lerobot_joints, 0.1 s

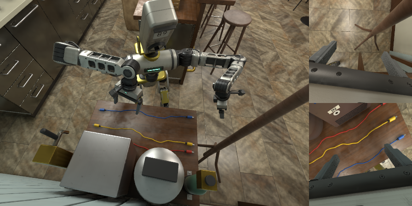R joints 154 37 -117 114 -56 96 -80, 349 -184 240, 20 -24 -95, -62 -78 7, 110. L joints 102 66 -83 117 -99 115 -74, 399 352 119, 13 37 -92, 87 -49 -7, 110. Torso joints 257. Base. Camera 704 -130 838, -50 12 -86, 21 98 1
{"right_j1.pos": 154.4, "right_j2.pos": 36.6, "right_j3.pos": -117.1, "right_j4.pos": 113.6, "right_j5.pos": -55.9, "right_j6.pos": 95.6, "right_j7.pos": -79.5, "right_grip.pos": 100, "left_j1.pos": 101.5, "left_j2.pos": 65.7, "left_j3.pos": -83.2, "left_j4.pos": 117.0, "left_j5.pos": -99.1, "left_j6.pos": 115.0, "left_j7.pos": -74.3, "left_grip.pos": 100, "t1.pos": 256.8, "forward.pos": 0.0, "left.pos": 0.0, "turn_left.pos": 0.0}

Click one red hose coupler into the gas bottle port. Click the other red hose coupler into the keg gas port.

{"right_j1.pos": 154.4, "right_j2.pos": 36.5, "right_j3.pos": -117.1, "right_j4.pos": 113.6, "right_j5.pos": -55.9, "right_j6.pos": 95.6, "right_j7.pos": -79.5, "right_grip.pos": 100, "left_j1.pos": 101.5, "left_j2.pos": 65.7, "left_j3.pos": -83.1, "left_j4.pos": 117.1, "left_j5.pos": -99.1, "left_j6.pos": 115.0, "left_j7.pos": -74.2, "left_grip.pos": 100, "t1.pos": 256.8, "forward.pos": 0.0, "left.pos": 0.0, "turn_left.pos": -6.4}
